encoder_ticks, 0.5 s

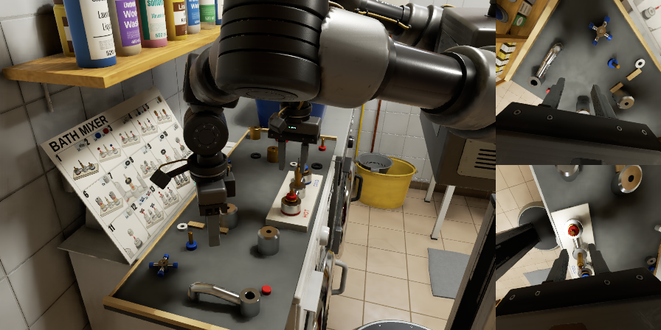R joints 108 -10 -105 100 -69 14 111, 415 62 994, 1 0 -100, 100 -1 1, 38. L joints 112 38 -126 106 -65 11 4, 516 314 969, 0 0 -100, 50 -87 0, 50. Torso joints 755. Base. Camera 275 831 1407, 27 -84 -47, -95 -31 -1
3280,1939,856,3187,1260,2210,3308,38,3327,2484,620,3249,1307,2177,2093,50,755,0,0,2048

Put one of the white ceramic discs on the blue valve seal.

3294,2116,833,3315,1260,2198,3244,38,3326,2484,619,3248,1307,2176,2092,50,756,0,0,2048
